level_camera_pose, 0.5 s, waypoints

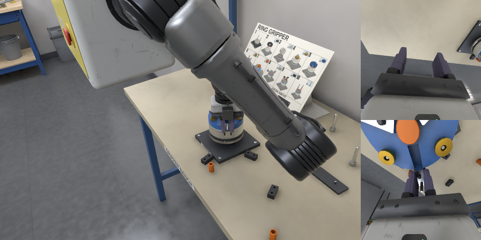R 86 567 746, 0 100 0, 100 0 -6, 15. L -36 469 1131, 0 100 0, 41 0 -91, 60. Base. Camera 698, -7 58 82, 99 11 0
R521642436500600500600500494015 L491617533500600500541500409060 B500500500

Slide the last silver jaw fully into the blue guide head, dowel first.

R522642439500600500600500494000
